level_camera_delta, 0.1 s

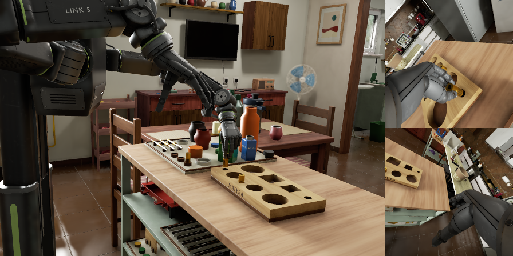R -13 108 666, 0 100 0, 100 0 -8, 81, tips 13 -10 103, 18 89 104, 3 90 105, -11 90 102, -24 88 86. L 129 335 1116, -1 100 -1, -18 1 98, 12, tips 13 -26 105, 19 -51 106, 4 -49 105, -8 -36 47, -18 -35 43. Base. Camera 426, 1 21 98, 100 -4 0

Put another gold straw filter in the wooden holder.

R500500500500500500500 L501506500497499501488t500486496i499507498m500507497r500500500l500500500
